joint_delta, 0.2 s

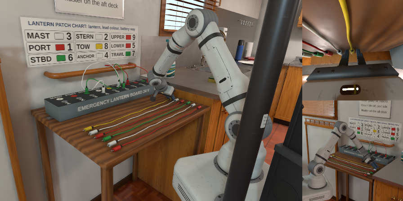R joints -15 34 108 -71 52 -50, 640 -13 15, 38 -67 -64, 87 49 0, 23. Torso joints 382. Base. Camera -376 521 392, 87 -35 -33, -35 -93 6

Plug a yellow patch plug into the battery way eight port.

R500502499501502498483 B500500500
